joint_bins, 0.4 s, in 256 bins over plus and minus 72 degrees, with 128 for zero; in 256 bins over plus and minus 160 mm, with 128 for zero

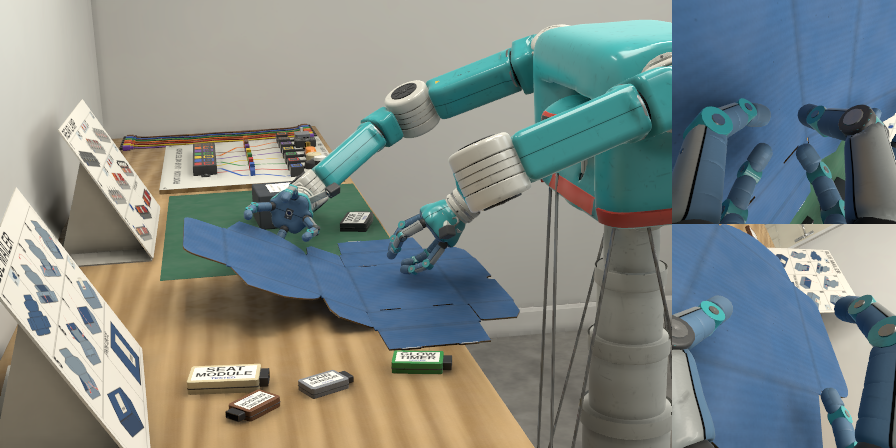R joints 65 37 -85 54 24 44 122, 627 -83 892, 35 94 -5, 89 -31 34, 96, tips 0 -55 123, 54 0 123, 0 54 123, -55 0 123. L joints 73 25 -93 119 -164 90 150, 423 16 845, 75 -16 -64, 60 59 54, 32, tips 0 23 123, 23 0 123, 0 -23 123, -23 0 123. Torso joints 417. Base. Camera 713 1724 1372, -10 -96 -26, -99 12 -4

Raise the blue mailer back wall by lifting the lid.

128 128 128 128 128 128 128 194 128 128 128 128 128 128 128 128 128 128 128 128 131 127 123 126 128 125 133 68 128 128 128 128 128 128 128 128 128 128 128 128 128 128 128 128
